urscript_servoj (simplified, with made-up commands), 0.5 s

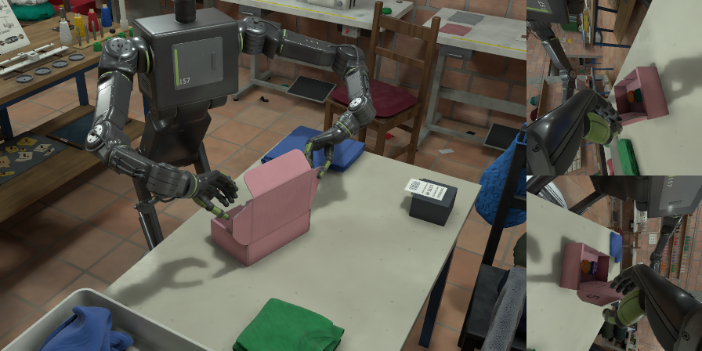R joints 66 27 -43 51 107 -101 -142, 571 -152 218, 34 60 -72, -86 51 1, 41, tips 14 19 124, 21 75 125, 3 75 126, -12 76 122, -28 78 109. L joints 68 56 -77 90 131 -60 -134, 501 170 181, 52 -47 -71, 68 73 1, 0, tips 15 -37 124, 21 -49 124, 5 -52 124, -13 -54 121, -28 -60 109. Torso joints 437. Base. Camera 1605 -667 1059, -72 43 -54, 50 86 2
right: servoj([1.1435, 0.4760, -0.7545, 0.8907, 1.8701, -1.7649, -2.4803])
right: rq_move(145)
right: set_thumb([0.014, 0.019, 0.124])
right: set_index([0.021, 0.075, 0.125])
right: set_middle([0.003, 0.075, 0.126])
right: set_ring([-0.012, 0.076, 0.122])
right: set_little([-0.028, 0.078, 0.109])
left: servoj([1.1876, 0.9817, -1.3514, 1.5654, 2.2785, -1.0408, -2.3331])
left: rq_move(255)
left: set_thumb([0.015, -0.037, 0.124])
left: set_index([0.021, -0.049, 0.124])
left: set_middle([0.005, -0.052, 0.124])
left: set_ring([-0.013, -0.054, 0.121])
left: set_little([-0.028, -0.060, 0.109])
set_torso([0.437])
set_base([0.000, 0.000, 0.0000])

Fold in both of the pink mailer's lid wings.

right: servoj([1.1504, 0.3748, -0.7804, 0.7560, 1.8202, -1.7311, -2.5464])
right: rq_move(187)
right: set_thumb([0.015, 0.027, 0.124])
right: set_index([0.021, 0.068, 0.125])
right: set_middle([0.004, 0.065, 0.126])
right: set_ring([-0.012, 0.067, 0.122])
right: set_little([-0.028, 0.070, 0.109])
left: servoj([1.1873, 0.9836, -1.3513, 1.5686, 2.2783, -1.0379, -2.3307])
left: set_thumb([0.023, -0.061, 0.114])
left: set_index([0.019, -0.036, 0.117])
left: set_middle([0.005, -0.043, 0.120])
left: set_ring([-0.012, -0.054, 0.120])
set_base([0.000, 0.000, -0.0003])
